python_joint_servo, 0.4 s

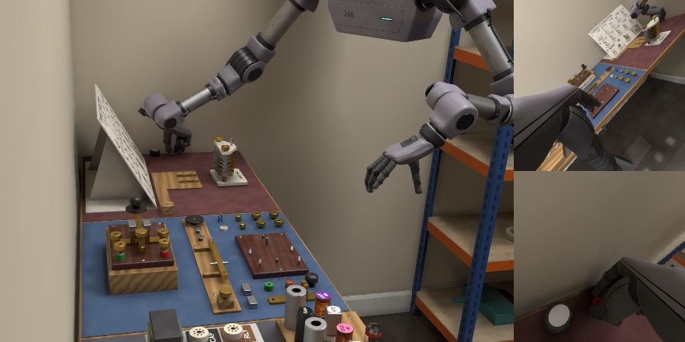R joints 12 31 45 12 -98 161, 238 -625 16, -5 -14 -99, -100 -2 5, 15, tips 14 31 125, 22 60 126, 5 61 125, -11 40 66, -27 38 59. L joints -17 37 127 55 -68 -30, 369 288 188, 3 -4 -100, -64 77 -5, 96, tips 15 12 123, 26 -105 124, 5 -106 125, -16 -106 122, -40 -102 103. Torso joints 565. Base. Camera 1653 940 721, -72 -60 -34, -66 75 5
right.servo_j([0.203, 0.539, 0.785, 0.210, -1.703, 2.814])
right.gripper.move(0.015)
right.move_thumb(0.014, 0.031, 0.125)
right.move_index(0.022, 0.060, 0.126)
right.move_middle(0.005, 0.061, 0.125)
right.move_ring(-0.011, 0.040, 0.066)
right.move_little(-0.027, 0.038, 0.059)
left.servo_j([-0.294, 0.641, 2.210, 0.969, -1.185, -0.529])
left.gripper.move(0.096)
left.move_thumb(0.015, 0.012, 0.123)
left.move_index(0.026, -0.105, 0.124)
left.move_middle(0.005, -0.106, 0.125)
left.move_ring(-0.016, -0.106, 0.122)
left.move_little(-0.040, -0.102, 0.103)
torso.move(0.565)
base.move(0.000, 0.000, 0.000)

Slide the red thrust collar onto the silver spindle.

right.servo_j([0.204, 0.536, 0.777, 0.206, -1.700, 2.814])
right.gripper.move(0.000)
right.move_thumb(0.018, 0.059, 0.114)
right.move_index(0.020, 0.044, 0.120)
right.move_middle(0.005, 0.048, 0.119)
right.move_ring(-0.011, 0.040, 0.062)
right.move_little(-0.027, 0.038, 0.056)
left.servo_j([-0.294, 0.644, 2.211, 0.970, -1.183, -0.527])
